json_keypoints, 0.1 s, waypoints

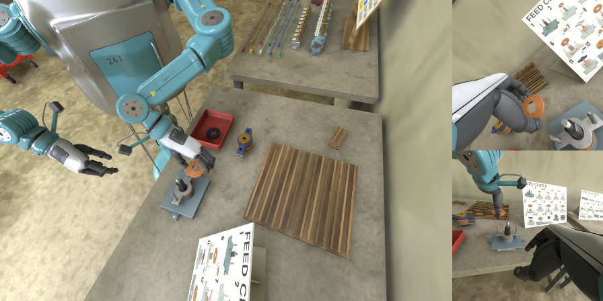R 399 -186 153, -6 50 -86, 99 14 2, 26, tips 15 18 124, 15 75 125, 7 44 74. L 537 28 141, 10 4 -99, -71 -69 -10, 51, tips 15 -13 124, 21 -79 126, 4 -78 125. Base. Camera 844 5 638, -52 20 -83, 48 87 -9
{"right": {"points": [405.9, -245.5, 256.6, 376.2, -188.7, 152.5, 422.0, -182.3, 153.2], "thumb": [15.3, 18.0, 124.5], "index": [15.2, 74.8, 125.5], "middle": [6.6, 43.8, 73.9]}, "left": {"points": [525.1, 23.5, 260.2, 511.8, 3.3, 137.4, 562.3, 52.4, 144.3], "thumb": [15.4, -12.9, 124.5], "index": [21.3, -79.3, 125.6], "middle": [3.8, -78.0, 125.0]}, "base": [0.0, 0.0, 0.000]}

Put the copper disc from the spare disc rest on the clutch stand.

{"right": {"points": [404.5, -244.5, 256.6, 376.1, -188.1, 151.9, 422.7, -181.7, 153.3], "thumb": [15.4, 18.3, 124.4], "middle": [6.6, 43.8, 74.0]}, "left": {"points": [525.3, -33.1, 252.3, 508.9, -54.6, 132.0, 543.6, -10.1, 132.6], "thumb": [15.4, -34.9, 120.4], "index": [20.6, -63.9, 123.3], "middle": [4.7, -70.4, 123.8]}, "base": [0.1, 0.5, -0.001]}
